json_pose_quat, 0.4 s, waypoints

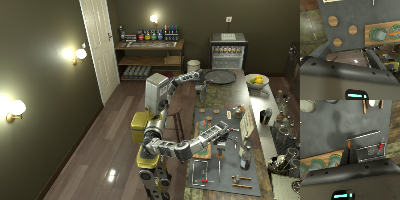R 486 -177 135, 1 0 -100, -5 -100 0, 4. L 366 367 204, 20 -8 -98, -36 -93 0, 110. Base. Camera 361 -1300 1249, -22 82 -54, 98 20 -8
{"right": {"position": [0.486, -0.177, 0.135], "rotation": [0.001, 1.000, -0.024, 0.003], "gripper": 0.004}, "left": {"position": [0.366, 0.367, 0.204], "rotation": [0.019, 0.978, -0.180, 0.106], "gripper": 0.110}, "base": [0.000, 0.000, 0.000]}

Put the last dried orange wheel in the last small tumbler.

{"right": {"position": [0.433, -0.045, 0.164], "rotation": [0.001, 0.964, -0.267, 0.000]}, "left": {"position": [0.366, 0.368, 0.204]}}
